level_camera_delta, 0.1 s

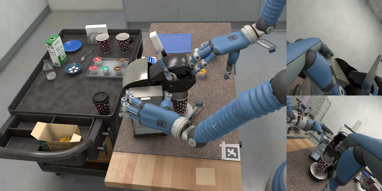R 228 916 1140, -42 90 -5, -89 -42 -19, 154, tips 26 -17 196, 37 169 198, 7 171 199, -22 168 194. L -71 907 1006, -20 17 96, 96 22 16, 149, tips 27 7 197, 37 -165 197, 7 -170 196, -22 -174 190. Camera 1156, -7 67 74, 99 10 0

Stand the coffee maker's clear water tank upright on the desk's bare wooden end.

R502509500500500496500t500500500i500498501m500496501 L499500501500500500505t499518496i500490497m500496500r500501501
